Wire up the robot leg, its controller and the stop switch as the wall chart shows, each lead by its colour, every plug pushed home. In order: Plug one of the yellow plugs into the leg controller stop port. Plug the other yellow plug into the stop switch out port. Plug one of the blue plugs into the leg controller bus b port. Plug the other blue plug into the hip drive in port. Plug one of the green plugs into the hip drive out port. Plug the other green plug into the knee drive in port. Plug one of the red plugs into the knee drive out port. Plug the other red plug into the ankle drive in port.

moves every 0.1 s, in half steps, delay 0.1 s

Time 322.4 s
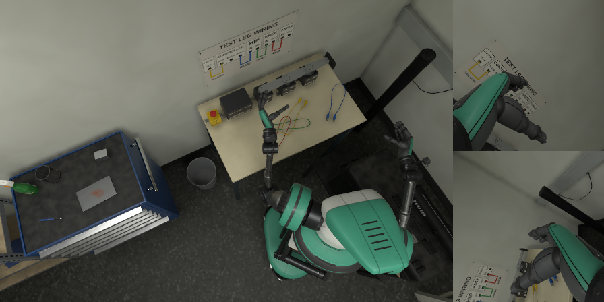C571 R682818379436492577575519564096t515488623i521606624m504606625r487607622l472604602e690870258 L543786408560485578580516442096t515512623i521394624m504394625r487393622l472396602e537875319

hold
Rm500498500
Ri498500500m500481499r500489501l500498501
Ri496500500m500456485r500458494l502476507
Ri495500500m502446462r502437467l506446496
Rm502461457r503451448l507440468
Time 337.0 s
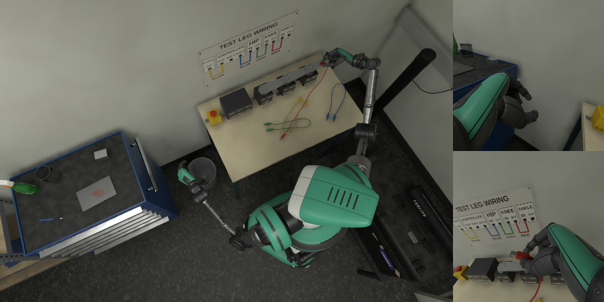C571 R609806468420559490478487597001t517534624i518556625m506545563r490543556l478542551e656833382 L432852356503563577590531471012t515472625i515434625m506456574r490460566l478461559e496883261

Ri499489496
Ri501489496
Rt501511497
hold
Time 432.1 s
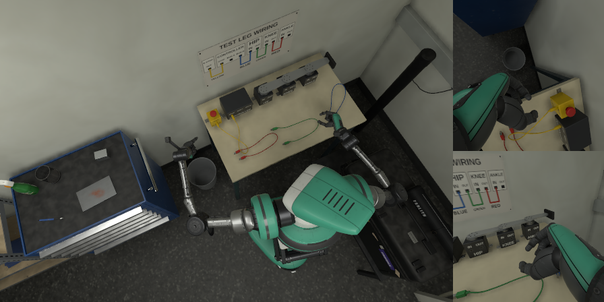C571 R609859418435564542529469591012t515527625i515567626m507543574r490540566l479539559e687859309 L437854385548545575552416517013t515473624i515433625m506457574r490460566l478461560e449836278

B502496573
B502496566
B502497559
B501498551
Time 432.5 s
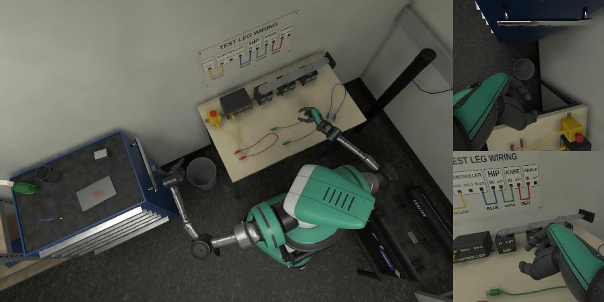C571 R583859423428564528510469595012t515527625i515567626m507543574r490540566l479539559e681859333 L420854356532545584547416527013t515473624i515433625m506457574r490460566l478461560e454836253

B501498542
B501498531
B500498521
B500499511
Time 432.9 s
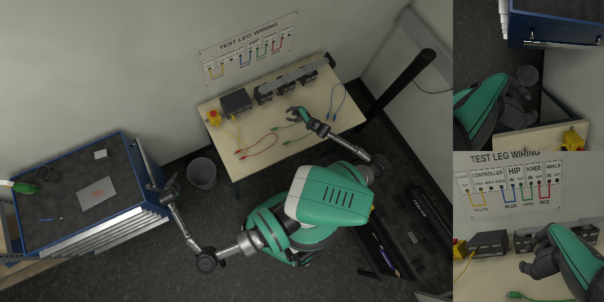C571 R568859424426564520499469595012t515527625i515567626m507543574r490540566l479539559e675859347 L414854339522545587544416532013t515473624i515433625m506457574r490460566l478461560e460836239

B504497503
B513491499
B522483499
B527478500
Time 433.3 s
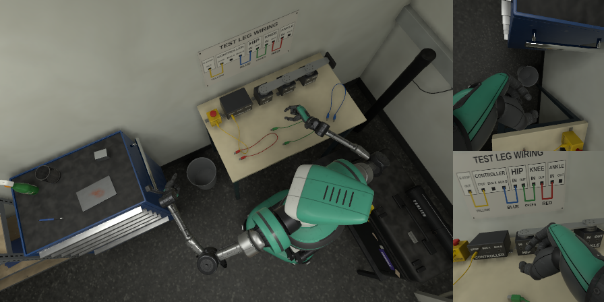C571 R567858426425564520498469595012t515527625i515567626m507543574r490540566l479539559e674859351 L414853339521544587544416532013t515473624i515433625m506457574r490460566l478461560e461836239

B526479500
B520484499
B510492499
hold
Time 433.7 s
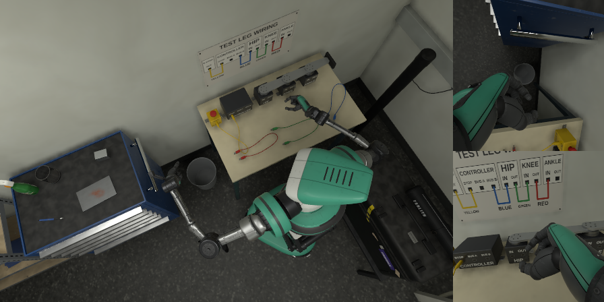C571 R569860441425564519498470595012t515527625i515567626m507543574r490540566l479539559e676859364 L416854355521546586544417533013t515473624i515433625m506457574r490460566l478461560e463836252

hold
hold
hold
hold
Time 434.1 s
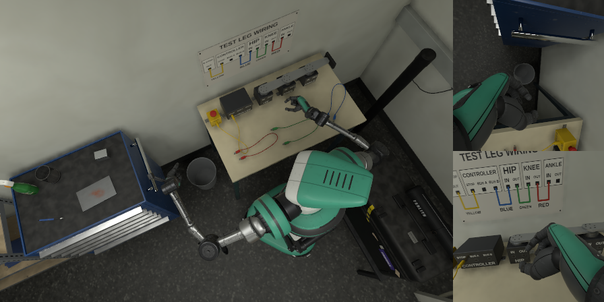C571 R568858439425564519498469595012t515527625i515567626m507543574r490540566l479539559e676859364 L416854353521545587544416533013t515473624i515433625m506457574r490460566l478461560e463836252

hold
hold
hold
hold
